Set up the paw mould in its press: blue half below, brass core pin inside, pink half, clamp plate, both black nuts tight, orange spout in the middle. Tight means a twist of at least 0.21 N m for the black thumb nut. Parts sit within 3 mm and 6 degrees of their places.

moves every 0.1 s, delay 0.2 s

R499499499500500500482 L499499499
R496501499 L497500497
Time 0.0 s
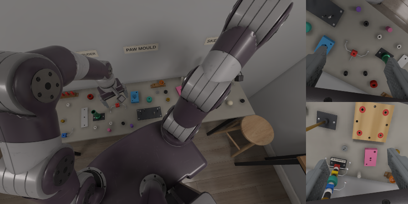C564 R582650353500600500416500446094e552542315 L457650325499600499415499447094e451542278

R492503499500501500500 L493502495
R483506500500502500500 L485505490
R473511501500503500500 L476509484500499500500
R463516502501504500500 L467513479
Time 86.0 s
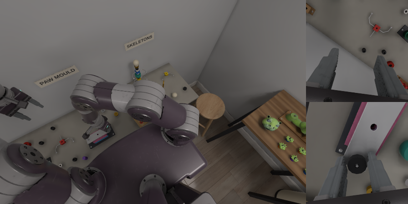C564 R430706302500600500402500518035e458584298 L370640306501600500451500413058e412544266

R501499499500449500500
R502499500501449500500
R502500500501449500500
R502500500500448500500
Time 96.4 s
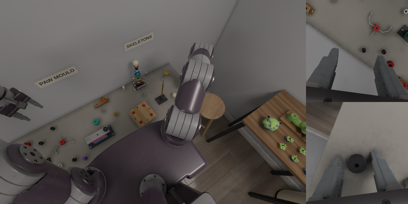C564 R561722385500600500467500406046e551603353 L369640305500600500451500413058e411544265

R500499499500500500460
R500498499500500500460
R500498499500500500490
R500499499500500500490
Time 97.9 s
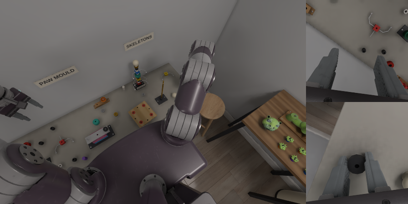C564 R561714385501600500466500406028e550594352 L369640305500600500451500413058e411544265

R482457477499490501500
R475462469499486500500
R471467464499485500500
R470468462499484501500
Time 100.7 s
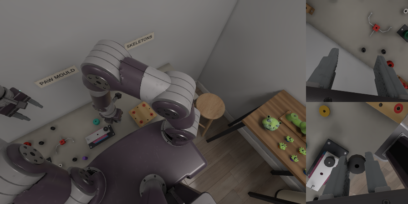C564 R447681306501600500599499488028e473561297 L369640305500600500451500413058e411544266

R453508477500481501500
R454508478500481502500
R454508478499481502500
R455509478499481501500
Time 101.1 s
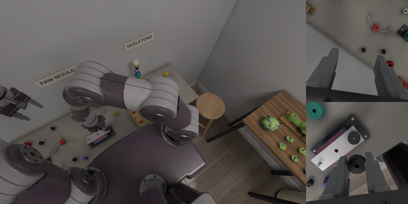C564 R426685296501600501599499517028e463571291 L369640305500600500451500413058e412544266

R462513481500484501500
R472516486500488501500
R485515492
R496512497500498501500
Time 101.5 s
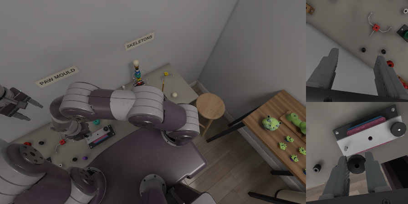C564 R409691288501600500591499541028e455583286 L370640305501600500451500413058e412544266

R500506499
hold
hold
hold
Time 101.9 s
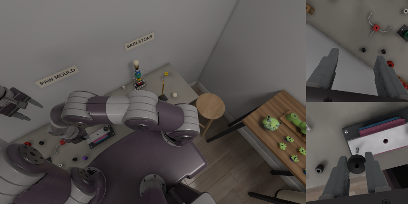C564 R406695286500600500590500544028e454587286 L370640305501600500451500413058e412544266

hold
L502499500
R502500501 L503498501
hold
R502499500
hold
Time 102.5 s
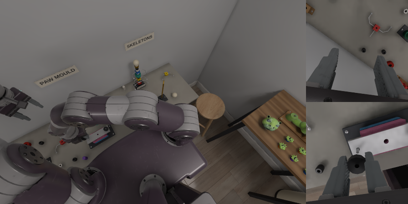C564 R406695287500600500590500544028e454587286 L370640306501600500451500413058e412544266

L502499499
hold
R501502500
R501506500
R501509500
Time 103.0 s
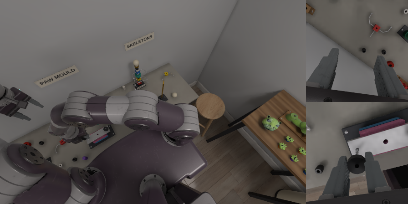C564 R406695287500600500590500544028e453587286 L370640306501600500451501413058e412544266

R501511500
R502511500
R501509500500500501500
R501507500
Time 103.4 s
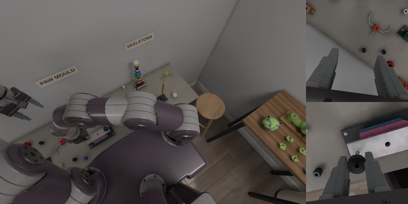C564 R406700287501600500590499544028e453591286 L370640306501600500451500413058e412544266

R501505499
R502503499
hold
hold
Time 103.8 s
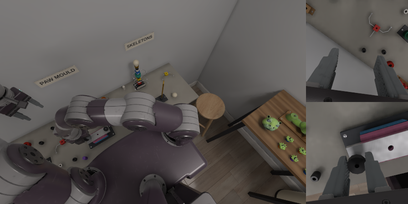C564 R406703287500600500590500544028e452593286 L370640306501600500451500413058e412544266

hold
R501501500
R501504500 L502499500
R501505500
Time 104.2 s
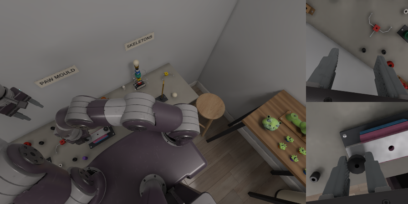C564 R406704287500600500590500544028e452594286 L370640306501600500451501413058e412544266

R501504500500502500500
R501502500500511500500
R501501500500523500500
R501501500500538500500
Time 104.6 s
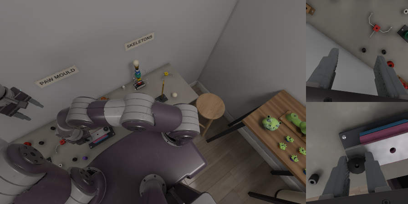C564 R406706287500600500591500541028e452595286 L370640306501600500451500413058e412544266

R501501500500549501500
R501501499500554501500
R501501499500555500500
R501501499500555501500
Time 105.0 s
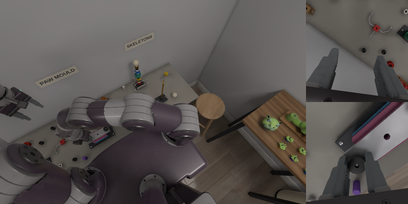C564 R406706287500600500598500482028e451596286 L370640306501600500451500413058e412544266

R501501499500555501500
R502501499500555501500
R502501499500554501500
R502501499500554500500
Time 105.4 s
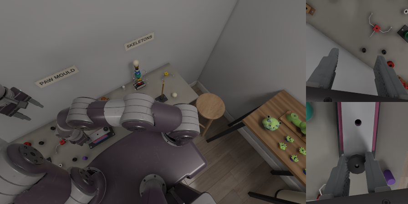C564 R406706287500600500553500415028e451596286 L370640306501600500451500413058e412544266

R502501499500555500500
R501501499500555501500
R501501499500555500500
R501501499500554500500
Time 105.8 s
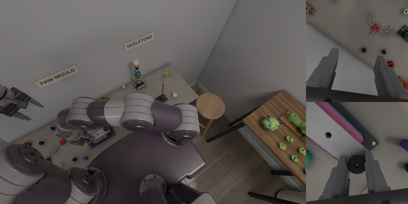C564 R406706287500600500474500403028e451596286 L370640306501600500451500413058e412544266

R501501499500554501500
R501501499500554501500
R501501499500555500500
R501501499500555501500
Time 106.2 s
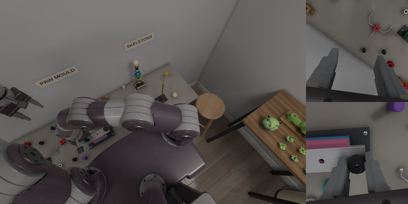C564 R406706287500600500412501453028e451596286 L370640306501600500451500413058e412544266

R501501499500555501500
R501501499500555501500
R501501499500555501500
R501501499500555501500
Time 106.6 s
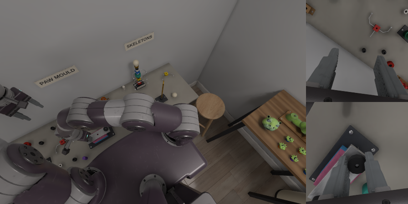C564 R406706287501600500406500533028e451596286 L370640306501600500451500413058e412544266

R501501499500553501500
R501501499500544501500
R501501499500531501500
R501501499500517501500
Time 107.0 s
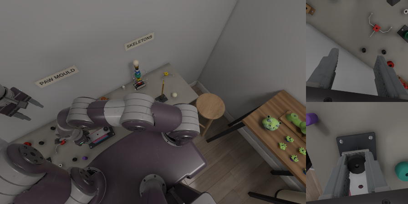C564 R406706287500600500457500590028e451596286 L370640306501600500451500413058e412544266

hold
R501501499500501500500
hold
hold
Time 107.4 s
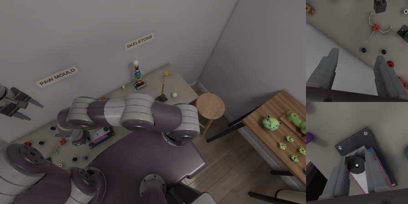C564 R406706287500600500477500597028e451596286 L370640306501600500451500413058e412544266

R501501499500500500510
R501501499500500500508
hold
hold
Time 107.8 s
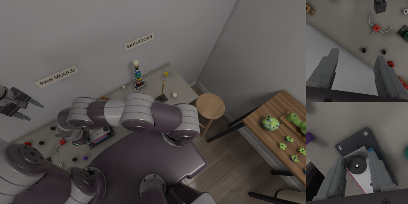C564 R406706287500600500477500597037e452596286 L370640306501600500451500413058e412544266

R502498500500499501500
R502498500500489500500
R501499500500477500500
R501499500500462500500
